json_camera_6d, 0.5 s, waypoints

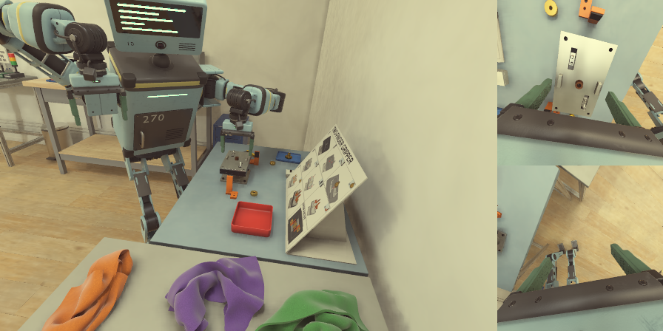R -423 -137 744, -6 89 44, -80 22 -56, 110. L -48 -59 1040, -6 89 44, -99 -12 10, 102. Base. Camera 531, 7 -89 -45
{"right": {"position": [-0.423, -0.137, 0.744], "rotation": [0.598, 0.391, -0.700, -0.799, 0.220, -0.559], "gripper": 0.110}, "left": {"position": [-0.048, -0.059, 1.040], "rotation": [-0.139, 0.432, -0.891, -0.988, -0.118, 0.096], "gripper": 0.102}, "base": [0.000, 0.000, 0.000]}

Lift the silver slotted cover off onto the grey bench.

{"right": {"position": [-0.423, -0.137, 0.744], "rotation": [0.598, 0.391, -0.700, -0.799, 0.220, -0.559], "gripper": 0.110}, "left": {"position": [-0.048, -0.037, 1.051], "rotation": [-0.138, 0.432, -0.891, -0.988, -0.119, 0.096], "gripper": 0.102}, "base": [0.000, 0.000, 0.000]}
